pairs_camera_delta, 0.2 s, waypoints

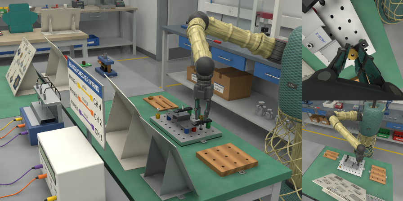R 233 66 1633, -1 93 36, 93 14 -34, 25. Camera 753, 1 -93 -37

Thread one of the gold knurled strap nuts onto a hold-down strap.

position x=+0 y=+4 z=+2 grip=-24
